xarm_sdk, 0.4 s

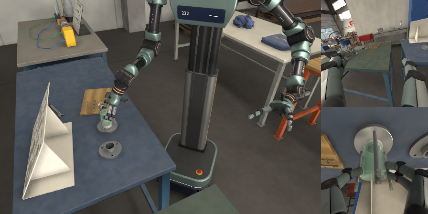R 504 -365 80, 37 -40 -84, 74 67 0, 43, tips 0 -32 131, 12 28 130, -12 27 131. L 468 381 247, 91 -40 -7, -41 -87 -28, 126, tips 0 75 145, 12 -74 147, -12 -74 147. Base. Camera 1235 228 808, -75 -29 -60, -36 93 0
right.set_servo_cartesian([503.9, -364.5, 80.5, 179.7, 32.7, 131.9])
right.set_gripper_position(287)
right.move_thumb(0.0, -32.4, 130.9)
right.move_index(11.5, 27.5, 130.5)
right.move_middle(-11.5, 27.0, 130.6)
left.set_servo_cartesian([467.6, 381.1, 247.3, -104.4, -73.4, -100.0])
left.set_gripper_position(850)
left.move_thumb(0.0, 75.2, 145.4)
left.move_index(11.5, -74.1, 146.5)
left.move_middle(-11.5, -74.1, 146.5)
base.move(0.0, 0.0, 0.0)

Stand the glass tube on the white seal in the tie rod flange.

right.set_servo_cartesian([504.8, -364.0, 74.3, 179.6, 32.7, 131.9])
right.set_gripper_position(188)
right.move_thumb(0.0, -22.3, 127.4)
right.move_index(11.5, 19.3, 128.0)
right.move_middle(-11.5, 19.2, 128.4)
left.set_servo_cartesian([467.5, 381.0, 247.3, -104.4, -73.4, -100.0])
base.move(0.0, 0.1, 0.0)
